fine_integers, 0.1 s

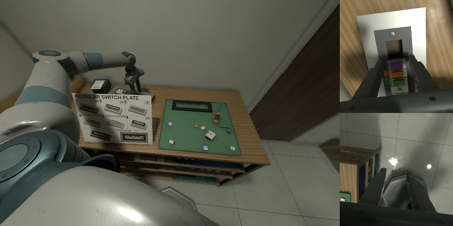R 405 -496 241, 0 0 -100, -94 -35 0, 44. L 618 564 88, 0 0 -100, -99 -15 0, 55. Base. Head 27 50. Camera 123 36 668, 57 29 -77, 45 -89 0
40475,-49629,24126,-25754,17900,-6,4445,61826,56404,8824,-23818,20431,24,5454,0,0,0,4713,8712

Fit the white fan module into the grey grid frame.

40474,-49653,24109,-25748,17897,-9,4445,61889,48549,9926,-25191,18724,38,5754,1,6,4,4705,8708
